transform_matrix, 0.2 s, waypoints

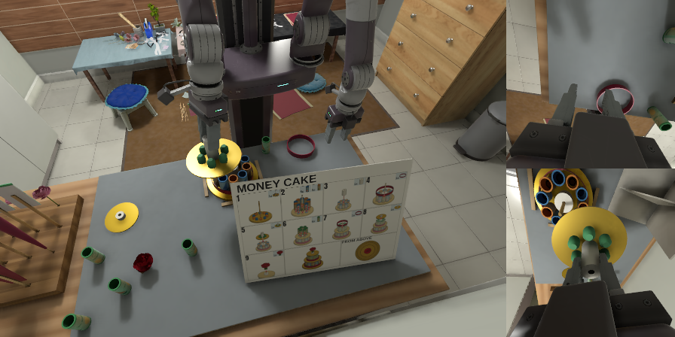R 451 -219 278, 18 -15 -97, 91 40 11, 29. L 392 185 126, 0 0 -100, 0 -100 0, 44. Base. Camera 885 -193 725, -58 11 -81, 22 97 -3
right matrix: -0.378 0.908 0.181 0.451 0.903 0.405 -0.146 -0.219 -0.206 0.109 -0.973 0.278; gripper: 0.029
left matrix: 1.000 -0.003 -0.005 0.392 -0.003 -1.000 -0.004 0.185 -0.005 0.004 -1.000 0.126; gripper: 0.044
base: 0.000 0.000 0.000

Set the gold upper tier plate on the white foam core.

right matrix: -0.547 0.827 0.129 0.412 0.817 0.561 -0.136 -0.184 -0.185 0.031 -0.982 0.273; gripper: 0.026
left matrix: 1.000 -0.002 -0.003 0.392 -0.002 -1.000 -0.004 0.185 -0.003 0.004 -1.000 0.126
